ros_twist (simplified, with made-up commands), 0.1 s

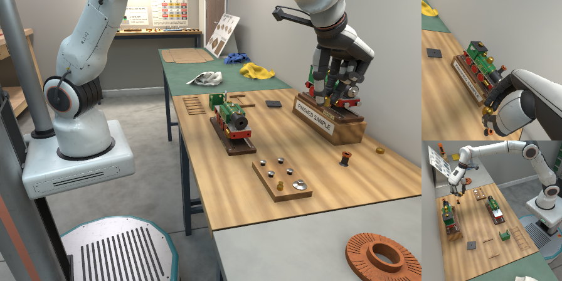R 669 -349 1018, 2 -1 -100, 98 18 2, 17, tips 22 44 177, 33 83 178, 9 82 178, -14 60 80, -31 60 72. Base. Camera 89 -829 1260, 39 79 -48, 90 -44 1

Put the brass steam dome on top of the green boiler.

twist: {linear: {x: -0.110, y: 0.112, z: 0.007}, angular: {x: 0.01, y: 0.05, z: 0.71}}
gripper: {position: 0.002}
thumb: {thumb_x: 0.000, thumb_y: 0.000, thumb_z: 0.000}
index: {index_x: 0.000, index_y: 0.000, index_z: 0.000}
middle: {middle_x: 0.000, middle_y: 0.000, middle_z: 0.000}
ring: {ring_x: 0.000, ring_y: 0.000, ring_z: 0.000}
little: {little_x: 0.000, little_y: 0.000, little_z: 0.000}
cmd_vel: {linear: {x: 0.000, y: 0.000}, angular: {z: 0.00}}
